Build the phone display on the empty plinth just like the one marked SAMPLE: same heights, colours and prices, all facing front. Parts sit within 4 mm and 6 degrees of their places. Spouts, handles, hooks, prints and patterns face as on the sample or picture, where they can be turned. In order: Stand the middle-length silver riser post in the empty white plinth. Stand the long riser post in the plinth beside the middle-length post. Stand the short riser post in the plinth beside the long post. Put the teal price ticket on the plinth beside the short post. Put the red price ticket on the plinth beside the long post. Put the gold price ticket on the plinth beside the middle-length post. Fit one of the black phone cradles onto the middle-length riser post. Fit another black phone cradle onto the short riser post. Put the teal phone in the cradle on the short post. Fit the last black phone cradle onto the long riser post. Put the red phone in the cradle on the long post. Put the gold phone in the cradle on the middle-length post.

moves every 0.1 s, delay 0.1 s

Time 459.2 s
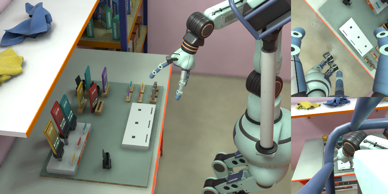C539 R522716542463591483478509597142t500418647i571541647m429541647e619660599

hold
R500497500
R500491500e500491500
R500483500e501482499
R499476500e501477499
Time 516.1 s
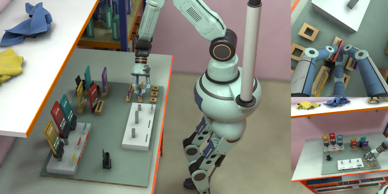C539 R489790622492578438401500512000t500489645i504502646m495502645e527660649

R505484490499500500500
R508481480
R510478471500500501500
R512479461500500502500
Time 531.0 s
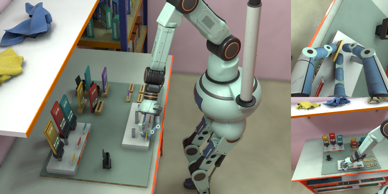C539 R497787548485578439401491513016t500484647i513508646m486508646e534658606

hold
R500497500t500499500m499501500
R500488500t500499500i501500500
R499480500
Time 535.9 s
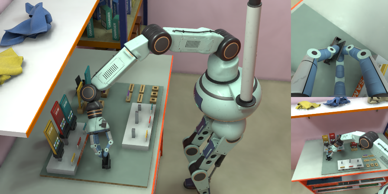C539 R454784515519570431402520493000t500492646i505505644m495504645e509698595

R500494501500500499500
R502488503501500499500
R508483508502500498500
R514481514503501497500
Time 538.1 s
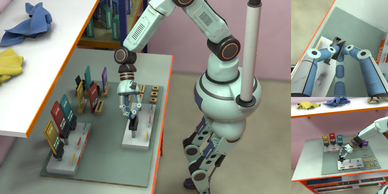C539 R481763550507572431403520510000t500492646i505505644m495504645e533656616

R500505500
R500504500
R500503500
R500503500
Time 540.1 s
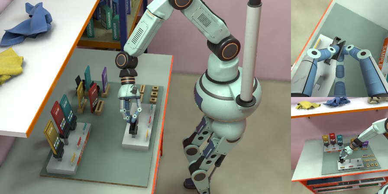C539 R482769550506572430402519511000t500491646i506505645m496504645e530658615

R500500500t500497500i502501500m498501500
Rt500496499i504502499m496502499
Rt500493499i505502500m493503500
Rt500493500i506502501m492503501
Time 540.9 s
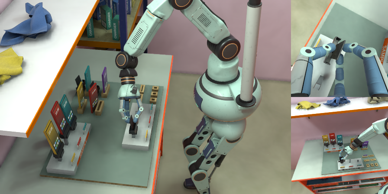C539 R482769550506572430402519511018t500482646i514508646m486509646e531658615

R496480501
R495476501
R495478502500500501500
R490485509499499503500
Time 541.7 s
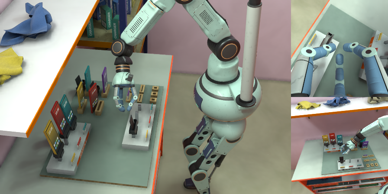C539 R470756562501571430400508506018t500483646i515509646m485509647e533655622

R467493542500497508500
R466492542500497508500
R466492542500497508500
R467493543500497508500
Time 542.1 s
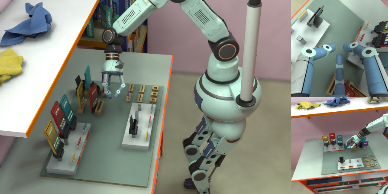C539 R457753578497570429400497502018t500483646i515509646m485509647e528658630

R467494543500496507500
R466494542500496507500
R466496542501497508500
R466497543501497508500
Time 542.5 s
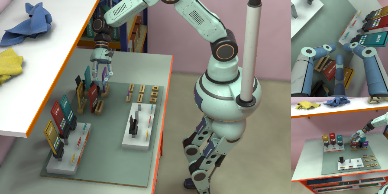C539 R441750599492570429401485495018t500483646i515509646m485509647e521664638

R467498543500496508500
R467500544500495509500
R468502543500495509500
R468506543499494510500
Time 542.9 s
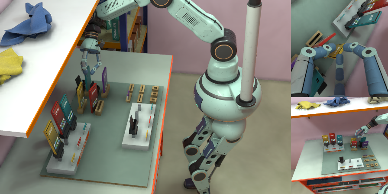C539 R428749616489569429404474489018t500483646i515509646m485509647e513675647

R469511542499493511500
R471519542499492511500
R474527538499491512500
R481535532498491513500
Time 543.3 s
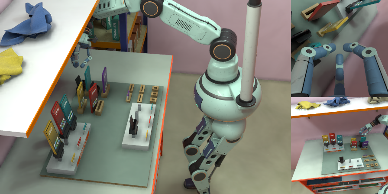C539 R414757636487566426413457477018t500483646i515509646m485509647e503697658

R487538524497491512500
R494533515498493509500
R498525507498495506500
R499512503
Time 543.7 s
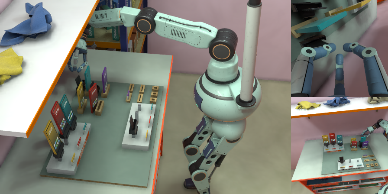C539 R411770643487562423422446469018t500483646i515509646m485509647e500718664

hold
hold
hold
R502506499
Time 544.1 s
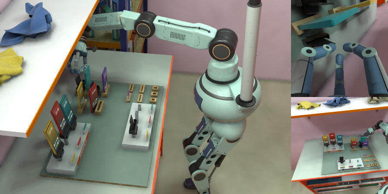C539 R411772644487562422423445469018t500483646i515509646m485509647e500719664

R503512498
R503515498501501500500
R503515499
R503514499
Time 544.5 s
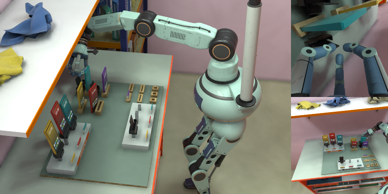C539 R412778643486562423423445469018t500483646i515509646m485509647e500717664

R503513499500500500500
R502511499
R502508500
R501505500
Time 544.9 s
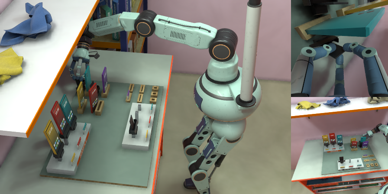C539 R413783643486562423423445469018t500483646i515509646m485509647e500718664

hold
hold
R500499500
hold
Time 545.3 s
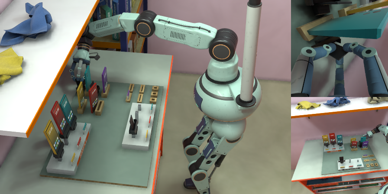C539 R413783643486562423423445469018t500483646i515509646m485509647e500718664

hold
Rt500505500i496498500m504497500
hold
Rt500505500i496497500m504497500
Rt500505500i496497500m505497500
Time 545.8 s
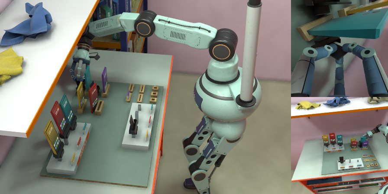C539 R413783643486562423423445469011t500487647i512507647m488507647e500718664

Rt500505500i496497500
Rt500505500i495498500m501500500
Rt500499500i495498500
Rt500501499i496498499m503498498
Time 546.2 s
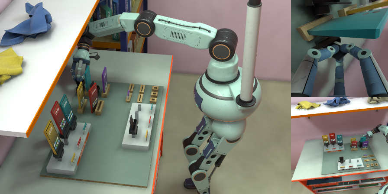C539 R413783643486562423423445469004t500491647i508504648m490507648e500718664

Rt500513493i485492490m518489489
Rt500524485i473485476m530482476
Rt500530478i466481465m537479465
Rt500528479
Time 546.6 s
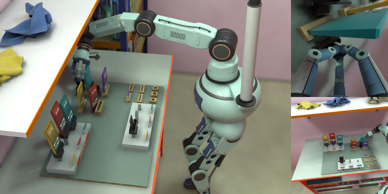C539 R413783643486562423423445469000t500494645i506502646m492505646e500718664

Ri467482467
hold
hold
R500490500m535479466
R500479500
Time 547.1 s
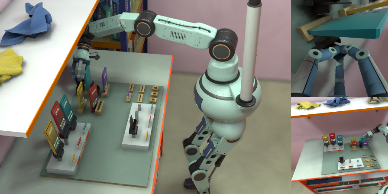C539 R413782643486562423423445469000t500494645i506502645m492505646e500717664

R500468498
R499460496
R498454492500499501500
R499452488
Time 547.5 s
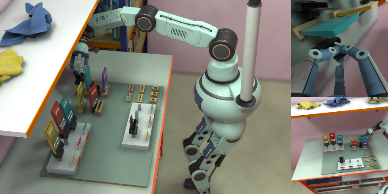C539 R413765641486562423423444469000t500494645i506502645m492505646e501707662

R502452482500498501500
R506455477500498501500
R515462471500498501500
R524470468
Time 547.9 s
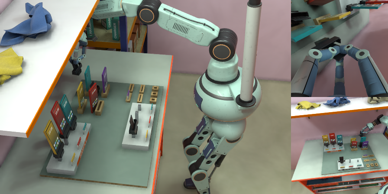C539 R414748633487562423425443467000t500494645i506502645m492505646e506690656

R533482469
R540492472500499500500
R545500474
R547506476501499499500
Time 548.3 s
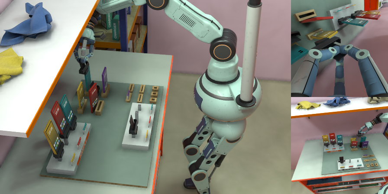C539 R429741620487562423425442467000t500494645i506502645m492505646e518669648

R547510479
R548512480
R547514481500500498500
R546515482
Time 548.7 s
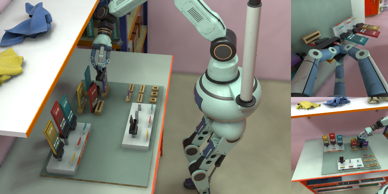C539 R453747609487562423425443467000t500494645i506502645m492505646e529657643

R545516482501499498500
R546518482501498498500
R545521483500497497500
R542523483499497497500
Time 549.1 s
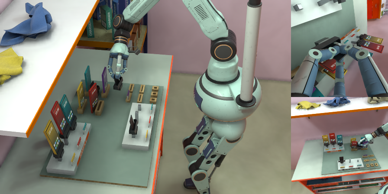C539 R470754603489563423424445465000t500494645i506502645m492505646e536652640

R537525484499495497500
R532526485499494497500
R523522488500494498500
R516515492501495499500
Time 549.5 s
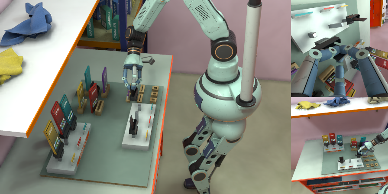C539 R486765595498562422425448460000t500494645i506502645m492505646e534653638

R508507496
hold
hold
hold
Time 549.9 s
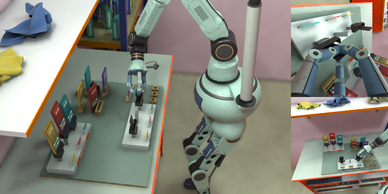C539 R488767594500563422425448458000t500494645i506502645m492505646e533654638

R500502500
R501504500501500500500
R501505500
R500503500
R500503500
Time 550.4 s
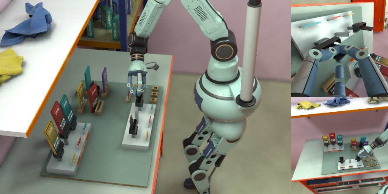C539 R489769594500564423425449458000t500494645i506502645m492505646e532654638

R500503500
R500503500
R500503500
hold
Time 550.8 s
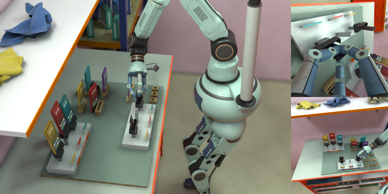C539 R489770594500564423425449458000t500494645i506502645m492505646e531655638

hold
hold
R500504500
R501507500
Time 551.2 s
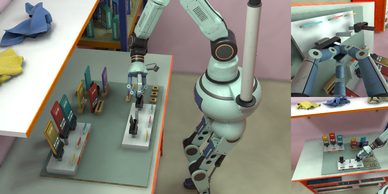C539 R489771594500564423425449458000t500494645i506502645m492505646e531655638

R501509500
R501509500
R501507500
hold
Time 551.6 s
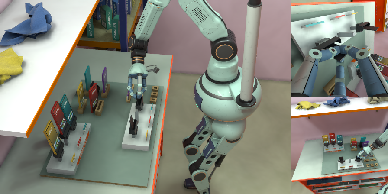C539 R489773594500563423425448458000t500495645i506503646m493506646e529657638

hold
hold
hold
hold
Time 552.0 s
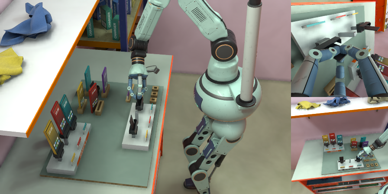C539 R489773594500563423425448458000t500495645i506503646m493506646e529657638

R501502500
R502501501
hold
hold
R501502500
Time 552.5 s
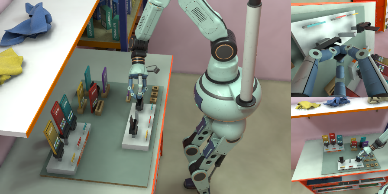C539 R489773595500563423425448458000t500495645i506503645m493506646e529657638

hold
Rt500521486i473485477m528482477
R500501500t500507496i490494494m511493494
Rt500499500i501500500m499500500
R500501500t500497500i502501500m498501500
Rt500495499i504502499m496502499
Rt500493500i506505500m493502499
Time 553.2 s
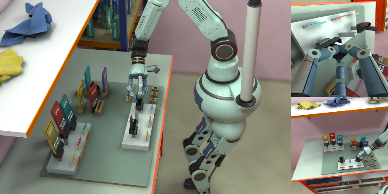C539 R489773595500564423425449458005t500491645i509504646m490508647e529657638

R500500500t500492501i507506501m493502500
Ri505504501m496501500
hold
R500498500t500493500i506503500m495502500
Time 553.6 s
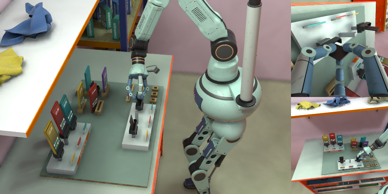C539 R489773595500564423425449458019t500483646i515509646m484510646e529657638

R498489501
R496479501
R495476501
R496478500500499500500
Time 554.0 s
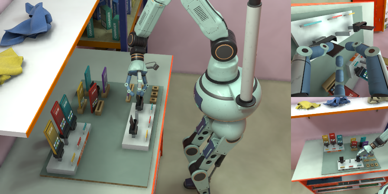C539 R488766595500564423425449458030t500477646i520511646m480512646e534653638

R497486500501496500500
R498495500502492500500
R498500500504488500500
R498500500506484500500
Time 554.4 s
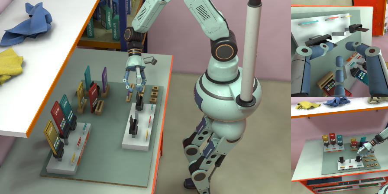C539 R487762595508567426431450448031t500477646i520511646m479512646e535652637

R498499500507483500500
R498499500507482501500
R498499499506482501500
R498499499506482500500
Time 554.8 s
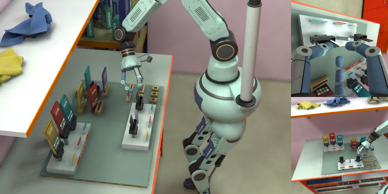C539 R487762595526574437448456427031t500477646i520511646m479512646e532655634

R498499500507482500500
R498499500507482500500
R498499499507482500500
R498499499506482500500
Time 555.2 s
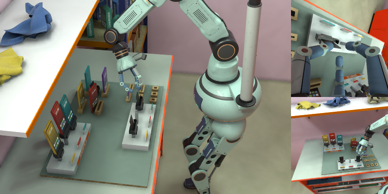C539 R486762596542580457473465410031t500477646i520511646m479512646e528658630

R498499499506481500500
R498499500506481501500
R499499500505482501500
R499498500505482501500
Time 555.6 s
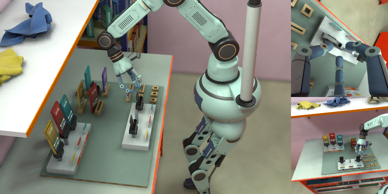C539 R486761596550583474496472404031t500477646i520511646m479512646e525661624

R497499500505481501500
R495499501504481501500
R493498503503481501500
R491498505503481501500
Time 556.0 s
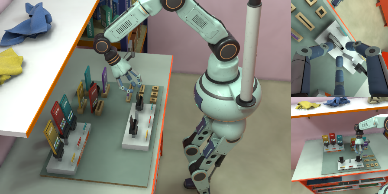C539 R484761598553585496528479406031t500477646i520511646m479512646e523663620

R487499508503481502500
R483499511503482502500
R478498514504481501500
R473498517505481501500
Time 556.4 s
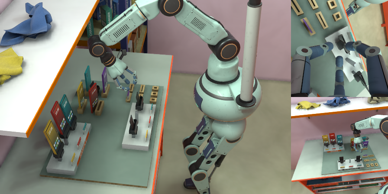C539 R477760603550586513550483415031t500477646i520511646m479512646e520668616

R470499519505482501500
R468499521506482501500
R465499522507482501500
R464499523508482500500
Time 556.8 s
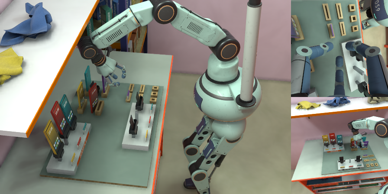C539 R460759613542584536574491433031t500477646i520511646m479512646e514676614

R462499524508482500500
R462499524508482500500
R462499525508482500500
R462500525508482500500
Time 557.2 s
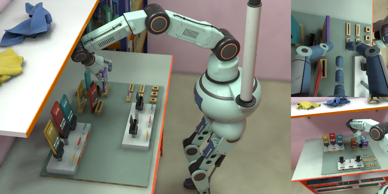C539 R446758623532579552587497451031t500477646i520511646m479512646e507688613

R463500525508481500500
R465500523508482499500
R471500519507484499500
R478500514506487500500
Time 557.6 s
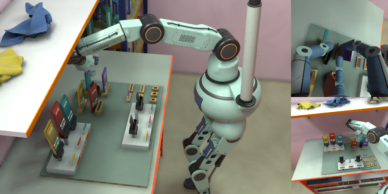C539 R431758633519572567597499474031t500477646i520511646m479512646e502698613

R486500509504489501500
R492500505503493501500
R497500502502496500500
hold
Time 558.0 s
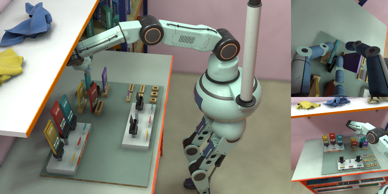C539 R427758636510569572599500485031t500477646i520511646m479512646e502698613

hold
hold
R500509500
R500517500
R501521500
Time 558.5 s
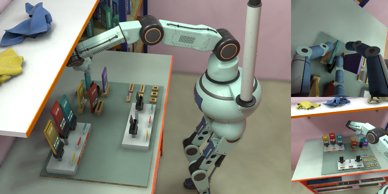C539 R427760636510568572599500486031t500477646i520511646m479512646e502699612

R500519500
R500516500
R500513500
R500507500
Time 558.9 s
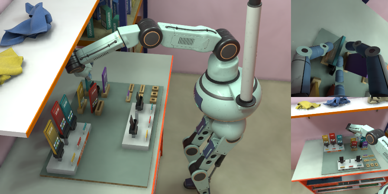C539 R427768636510568572599500486031t500477646i520511646m479512646e501702612

hold
hold
Rt500508500i492495500m509495500
Rt500512502i491495501m509495501
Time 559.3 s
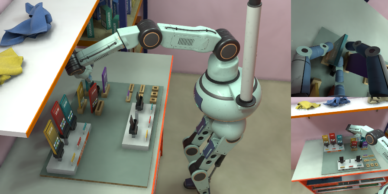C539 R427769636510568572599500486027t500478646i519511647m481511647e501702612

Rt500513501i491495500m509495500
Rt500509500
Rt500509498i495497499m505497499
Rt500513495i493494496m507495497
